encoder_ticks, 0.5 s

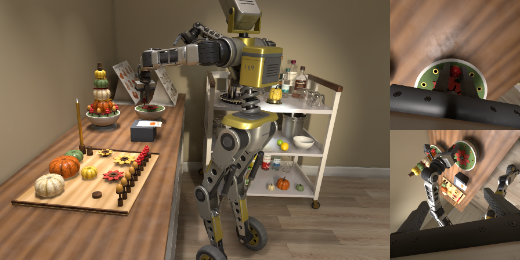R joints 87 26 -57 53 -65 95 -134, 557 -97 395, -12 75 -65, -26 -65 -71, 110. L joints 80 18 -97 51 85 -66 20, 617 144 109, 18 -5 -98, -26 -97 0, 21. Torso joints 439. Base. Camera -742 1089 520, 66 -67 -34, -71 -71 4
3032,2339,1400,2650,1313,3134,528,110,2959,2248,949,2624,3014,1292,2275,21,439,0,0,2048

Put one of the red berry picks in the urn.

3033,2339,1400,2649,1313,3135,528,110,2957,2247,949,2622,3013,1295,2274,36,439,0,0,2048
